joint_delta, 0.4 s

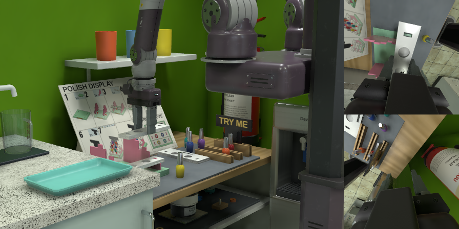R joints 29 39 20 94 0 27 -74, 418 -387 218, 0 0 -100, 71 -70 0, 53. L joints -12 33 46 84 1 18 -78, 416 110 155, -1 -1 -100, -100 -3 1, 42. Torso joints 852. Base. Camera -646 1193 493, 65 -74 -19, -75 -66 0

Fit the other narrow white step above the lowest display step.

R500500500500500500499500 L567598487420486493451490 B500500500
